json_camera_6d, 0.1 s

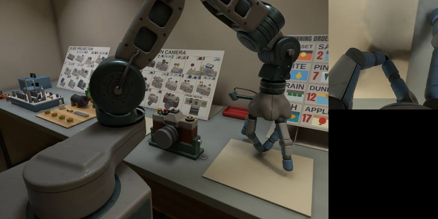R 283 104 604, 3 94 35, 98 -9 17, 0, tips 0 -9 157, 97 0 156, 0 10 158, -97 0 156. Base. Camera 350, -3 -94 -35
{"arm": {"position": [0.283, 0.104, 0.604], "rotation": [-0.188, -0.337, 0.923, 0.982, -0.089, 0.167], "gripper": 0.000, "thumb": [0.000, -0.009, 0.157], "index": [0.097, 0.000, 0.156], "middle": [0.000, 0.010, 0.158], "ring": [-0.097, 0.000, 0.156]}, "base": [0.000, 0.000, 0.000]}

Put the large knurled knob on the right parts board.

{"arm": {"position": [0.283, 0.105, 0.605], "rotation": [-0.188, -0.337, 0.923, 0.982, -0.090, 0.167], "gripper": 0.000, "thumb": [0.000, 0.006, 0.149], "index": [0.097, 0.000, 0.156], "middle": [0.000, -0.011, 0.144], "ring": [-0.097, 0.000, 0.156]}, "base": [0.000, 0.000, 0.000]}
